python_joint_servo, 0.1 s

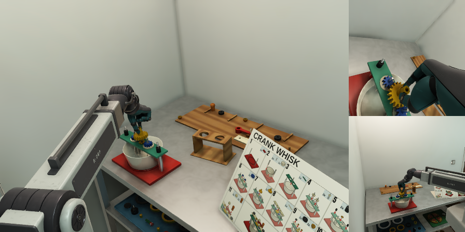R joints -46 94 50 -3 -57 4, 492 465 1029, 0 0 -100, 74 67 0, 0, tips 15 35 121, 16 61 122, 7 33 70, -8 29 65, -17 31 57. Torso joints 696. Base. Camera 49 -659 1701, 42 78 -47, 84 -52 -11
arm.servo_j([-0.797, 1.635, 0.050, -0.051, -0.990, 0.076])
arm.gripper.move(0.000)
arm.move_thumb(0.015, 0.035, 0.121)
arm.move_index(0.016, 0.061, 0.122)
arm.move_middle(0.007, 0.033, 0.070)
arm.move_ring(-0.008, 0.029, 0.065)
arm.move_little(-0.017, 0.031, 0.057)
torso.move(0.696)
base.move(0.000, 0.000, 0.000)

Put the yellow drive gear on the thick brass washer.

arm.servo_j([-0.797, 1.622, 0.050, -0.051, -0.978, 0.077])
arm.move_thumb(0.017, 0.048, 0.117)
arm.move_index(0.018, 0.048, 0.118)
arm.move_ring(-0.008, 0.029, 0.063)
arm.move_little(-0.016, 0.031, 0.058)
